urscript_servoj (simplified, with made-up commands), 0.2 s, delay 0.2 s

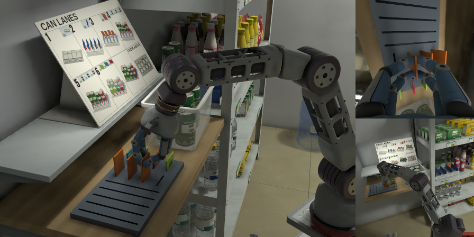R joints 23 21 69 -7 69 42, 896 -279 76, 27 -24 -93, 40 -85 33, 0, tips 19 -8 146, 18 8 147, -18 8 146, -18 -8 146. Torso joints 95. Base. Camera 1387 407 600, -59 -68 -44, -75 66 -1
servoj([0.3969, 0.3716, 1.2120, -0.1222, 1.2086, 0.7330])
rq_move(255)
set_thumb([0.019, -0.008, 0.146])
set_index([0.018, 0.008, 0.147])
set_middle([-0.018, 0.008, 0.146])
set_ring([-0.018, -0.008, 0.146])
set_torso([0.095])
set_base([0.000, 0.000, 0.0000])

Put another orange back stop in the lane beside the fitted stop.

servoj([0.3965, 0.3753, 1.1619, -0.1218, 1.2520, 0.7272])
set_thumb([0.018, 0.001, 0.142])
set_index([0.018, -0.008, 0.140])
set_middle([-0.018, -0.006, 0.140])
set_ring([-0.018, 0.006, 0.139])
